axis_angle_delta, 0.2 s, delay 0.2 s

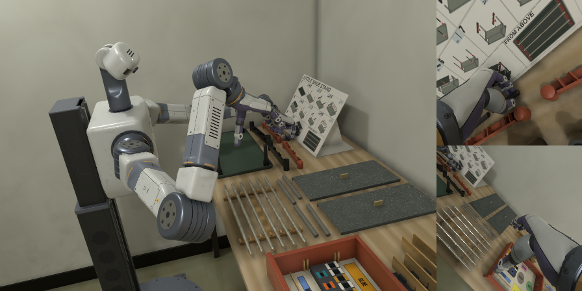R 410 -325 1184, 5 3 -100, 95 29 6, 96, tips 15 -12 123, 21 106 124, 4 106 125, -13 107 122, -28 104 102. L 767 380 815, 0 8 -100, -100 3 0, 11, tips 15 -34 124, 24 -60 125, 7 -60 125, -10 -40 64, -21 -39 58. Base. Camera 174 -1169 1572, 14 90 -42, 97 -20 -11

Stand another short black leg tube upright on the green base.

right position: 0.1 0.0 0.0
left position: 0.0 0.1 1.2; rotation: -0.31 -0.13 0.94 0.6; gripper: 0.0; thumb: 0.1 -1.7 -0.6; index: -0.1 0.9 -0.3; middle: -0.1 0.9 -0.4; ring: 0.0 0.0 -0.4; little: 0.1 0.0 -0.4
base: 0.0 0.0 0.0
